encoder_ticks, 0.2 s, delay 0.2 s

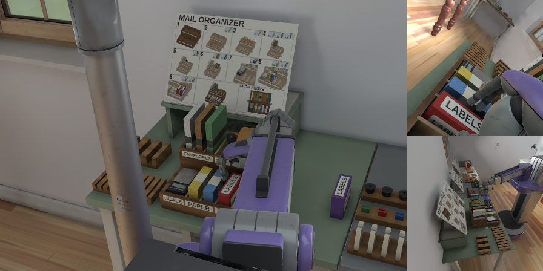R joints -14 80 51 42 -73 -85, 548 251 894, 0 7 -100, 3 100 7, 39, tips 16 20 122, 25 74 123, 6 74 123, -7 29 66, -17 31 57. Torso joints 676. Base. Camera -569 -230 1822, 75 38 -54, 41 -91 -7
1892,2961,51,2525,1221,1080,39,16,20,122,25,74,123,6,74,123,-7,29,66,-17,31,57,676,0,0,2048

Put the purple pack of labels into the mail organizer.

1984,3002,59,2514,1126,1037,46,16,17,122,24,78,122,6,78,123,-8,30,74,-18,32,69,676,0,0,2048
